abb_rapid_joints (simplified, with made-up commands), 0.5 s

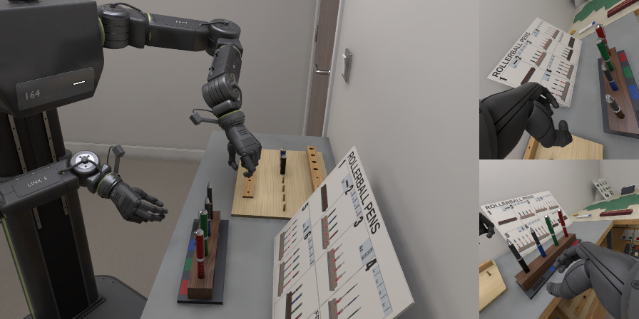R joints 9 22 -72 116 -44 -68 140, 382 49 72, 49 69 -53, 81 -58 0, 26, tips 13 20 104, 20 58 105, 5 59 105, -8 34 55, -18 33 50. L joints 77 59 -96 116 45 -54 55, 513 195 148, 1 3 -100, -96 29 0, 15, tips 14 -20 90, 14 -59 92, 6 -36 62, -9 -34 55, -18 -33 49. Torso joints 798. Base. Camera 977 -480 616, -51 73 -46, 81 58 2
T_ROB_R: MoveAbsJ [8.8,22.3,-71.6,115.9,-43.8,-67.7,139.9], v10, fine, tool0;
T_ROB_R: g_MoveTo 25.9;
T_ROB_R: Set_thumb [12.7,20.1,104.2];
T_ROB_R: Set_index [20.1,58.4,105.2];
T_ROB_R: Set_middle [5.2,58.8,105.4];
T_ROB_R: Set_ring [-8.4,34.0,55.4];
T_ROB_R: Set_little [-18.2,32.6,50.4];
T_ROB_L: MoveAbsJ [77.4,58.6,-96.2,115.7,44.9,-53.8,55.2], v10, fine, tool0;
T_ROB_L: g_MoveTo 14.9;
T_ROB_L: Set_thumb [14.3,-20.0,90.3];
T_ROB_L: Set_index [14.3,-58.5,91.6];
T_ROB_L: Set_middle [5.7,-36.4,62.0];
T_ROB_L: Set_ring [-8.7,-33.8,55.0];
T_ROB_L: Set_little [-18.2,-33.4,49.4];
Set_torso [798.2];
Set_base [0.0,0.0,0.0];

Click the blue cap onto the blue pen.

T_ROB_R: Set_thumb [12.6,20.3,104.2];
T_ROB_R: Set_index [20.1,58.7,105.2];
T_ROB_R: Set_middle [4.7,58.7,105.3];
T_ROB_R: Set_ring [-8.5,34.1,55.1];
T_ROB_R: Set_little [-17.7,33.0,50.1];
T_ROB_L: MoveAbsJ [77.1,77.4,-99.6,112.4,57.6,-37.6,32.5], v300, fine, tool0;
T_ROB_L: g_MoveTo 14.8;
T_ROB_L: Set_thumb [14.3,-20.0,90.2];
T_ROB_L: Set_index [14.3,-58.6,91.7];
T_ROB_L: Set_middle [5.7,-36.4,62.1];
T_ROB_L: Set_little [-18.1,-33.4,49.6];
Set_base [0.1,0.0,0.0];
